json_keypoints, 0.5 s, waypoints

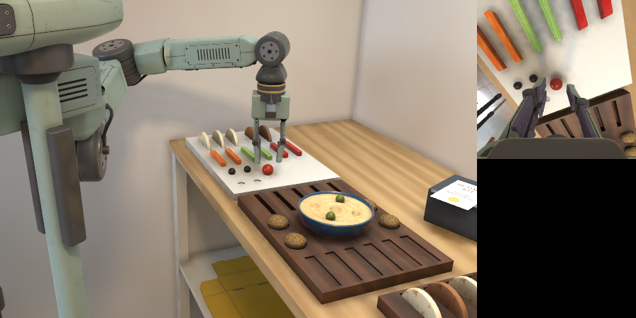R 681 -112 69, 0 0 -100, 55 -83 0, 37. Base. Camera -270 -729 517, 74 55 -38, 60 -80 2
{"arm": {"points": [681.6, -111.8, 188.8, 665.7, -88.3, 68.7, 697.2, -136.1, 68.8]}, "base": [0.0, 0.0, 0.000]}

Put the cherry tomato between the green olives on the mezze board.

{"arm": {"points": [680.8, -112.1, 160.1, 665.0, -88.6, 40.0, 696.5, -136.2, 40.1]}, "base": [-0.2, 0.0, 0.000]}
